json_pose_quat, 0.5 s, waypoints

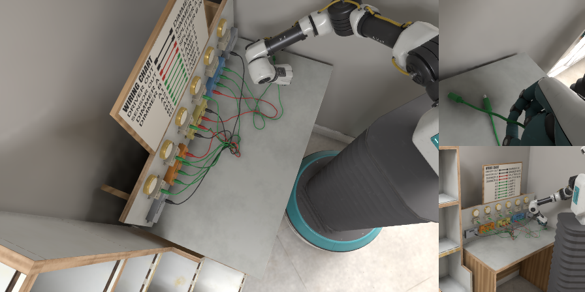R 146 -539 838, -3 -29 -96, -96 28 -6, 0, tips 17 39 106, 20 47 107, 6 45 63, -10 43 56, -22 42 51. Base. Camera 581 -51 1985, -8 -28 -96, -89 46 -6
{"arm": {"position": [0.146, -0.539, 0.838], "rotation": [0.101, 0.588, -0.795, 0.111], "gripper": 0.000, "thumb": [0.017, 0.039, 0.106], "index": [0.020, 0.047, 0.107], "middle": [0.006, 0.045, 0.063], "ring": [-0.010, 0.043, 0.056], "little": [-0.022, 0.042, 0.051]}, "base": [0.000, 0.000, 0.000]}

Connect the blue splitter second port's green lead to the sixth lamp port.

{"arm": {"position": [0.162, -0.509, 0.788], "rotation": [0.089, 0.595, -0.796, 0.067], "thumb": [0.018, 0.047, 0.101], "index": [0.021, 0.039, 0.101], "middle": [0.007, 0.045, 0.063], "little": [-0.021, 0.042, 0.051]}}
